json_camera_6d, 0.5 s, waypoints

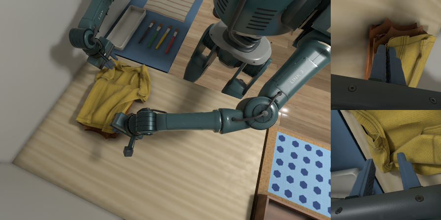R -236 -213 744, 15 9 98, -49 87 0, 35. L -186 73 636, -64 17 75, -70 -53 -48, 3. Base. Camera 684, 1 -38 -93
{"right": {"position": [-0.236, -0.213, 0.744], "rotation": [0.856, 0.486, -0.177, -0.494, 0.869, -0.002], "gripper": 0.035}, "left": {"position": [-0.186, 0.073, 0.636], "rotation": [-0.309, 0.833, -0.460, -0.703, -0.526, -0.480], "gripper": 0.003}, "base": [0.000, 0.000, 0.000]}

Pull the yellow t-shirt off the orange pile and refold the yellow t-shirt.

{"right": {"position": [-0.233, -0.204, 0.776], "rotation": [0.824, 0.533, -0.191, -0.523, 0.846, 0.107], "gripper": 0.035}, "left": {"position": [-0.186, 0.073, 0.636], "rotation": [-0.308, 0.833, -0.459, -0.702, -0.525, -0.481], "gripper": 0.000}, "base": [0.000, 0.000, 0.000]}
